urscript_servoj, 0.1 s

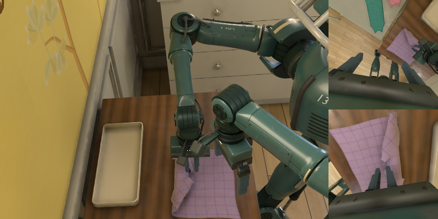R joints 103 30 -111 107 -83 73 5, 422 -97 68, 0 0 -100, 93 -36 0, 16. L joints 125 34 -97 101 -59 97 -112, 400 116 300, 0 0 -100, 0 -100 0, 110. Torso joints 354. Base. Camera 673 676 1103, -17 -70 -69, -94 33 -10
servoj([1.7917, 0.5226, -1.9435, 1.8606, -1.4535, 1.2680, 0.0840]) # right
rq_move(217) # right
servoj([2.1784, 0.5877, -1.6862, 1.7670, -1.0328, 1.6934, -1.9574]) # left
rq_move(0) # left
set_torso([0.354])
set_base([0.000, 0.000, 0.0000])

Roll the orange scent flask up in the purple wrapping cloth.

servoj([1.7638, 0.5205, -1.9369, 1.7187, -1.4365, 1.2822, -0.0519]) # right
rq_move(223) # right
servoj([2.1786, 0.5886, -1.6860, 1.7678, -1.0326, 1.6935, -1.9572]) # left
